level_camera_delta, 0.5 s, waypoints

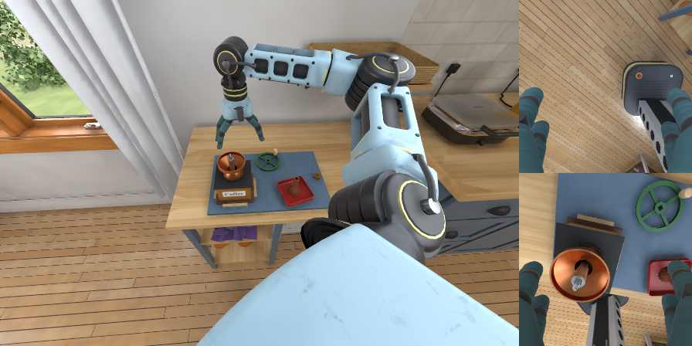R -61 361 451, 0 100 0, 96 0 28, 112, tips 19 -66 131, 19 66 131, -19 66 131, -19 -66 131. L -457 333 -153, 0 100 0, 70 0 72, 112, tips 19 66 131, 19 -66 131, -19 -66 131, -19 66 131. Base. Head -46 50. Camera 1377, 0 76 65, 100 0 0

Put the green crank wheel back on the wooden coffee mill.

R588583594500550500500t500500500i500500500m500500500r500500500 L501500501500500500500 B500500500
